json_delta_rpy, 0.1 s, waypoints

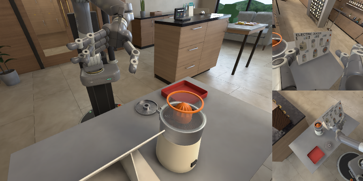R 667 89 370, 83 -36 -42, -26 -92 28, 123, tips 0 -74 176, 30 116 164, 0 72 179, -30 116 164. Camera 1097 63 536, -81 20 -55, 27 96 -6

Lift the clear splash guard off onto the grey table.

{"arm": {"position": {"x": 26.2, "y": 41.0, "z": -10.6}, "rotation": {"roll": 4.1, "pitch": 1.4, "yaw": 9.1}, "thumb": {"thumb_x": 0.0, "thumb_y": -0.6, "thumb_z": -0.1}, "index": {"index_x": 0.0, "index_y": 6.0, "index_z": -5.0}, "middle": {"middle_x": 0.0, "middle_y": 0.4, "middle_z": -0.1}, "ring": {"ring_x": 0.0, "ring_y": 5.0, "ring_z": -4.6}}}
